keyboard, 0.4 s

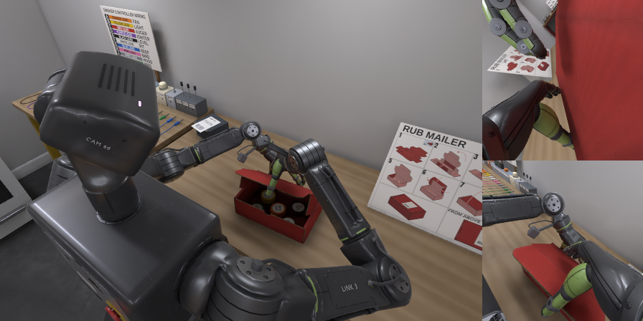R 60 602 637, -38 92 6, 21 2 98, 96, tips 19 -24 118, 21 106 124, 4 106 126, -13 107 122, -28 105 102. L 118 726 758, 19 98 6, -84 14 53, 96, tips 12 13 122, 18 -104 124, 4 -107 125, -13 -107 121, -28 -104 102. Base. Camera 797, -4 64 77, 100 6 0

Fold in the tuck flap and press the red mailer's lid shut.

R> a6 f30 s7 i12 q2 l13 x15 thumb -1 9 1 L> f1 w1 thumb 3 0 0 index 1 -1 0
